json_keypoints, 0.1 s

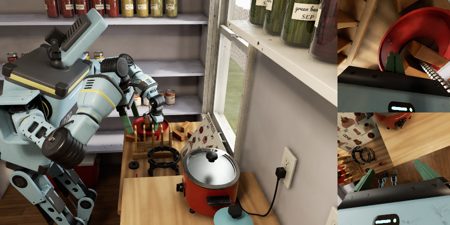R 443 -234 490, 26 0 -97, 0 -100 0, 110. L 442 418 76, -9 13 -99, -50 85 15, 2. Base. Camera 638 -1146 1004, -6 89 -46, 100 8 1
{"right": {"points": [411.9, -234.1, 606.1, 442.9, -169.2, 490.1, 443.0, -299.2, 490.2]}, "left": {"points": [452.6, 402.4, 194.7, 436.7, 427.3, 77.8, 447.9, 408.4, 74.4]}, "base": [0.0, 0.0, 0.000]}

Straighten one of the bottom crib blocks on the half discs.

{"right": {"points": [411.8, -234.3, 606.2, 442.7, -169.3, 490.2, 442.9, -299.3, 490.3]}, "left": {"points": [453.6, 400.3, 228.4, 436.7, 426.8, 111.9, 450.0, 404.7, 107.9]}}
